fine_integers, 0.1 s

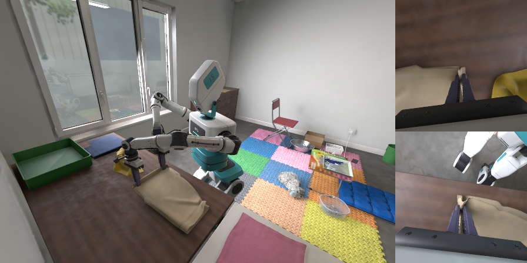R 367 -59 776, -5 13 -99, -41 90 14, 9. L 548 28 777, -5 12 -99, 41 -90 -13, 8. Base. Camera 613 864 1478, -44 -80 -41, -88 47 3
36693,-5855,77624,6619,-30418,-2100,925,54797,2811,77655,-29439,-6423,327,794,0,0,0

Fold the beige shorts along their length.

36420,-5597,76921,6604,-30326,-2186,447,54696,3131,77046,-29333,-6400,422,349,-7,1,0
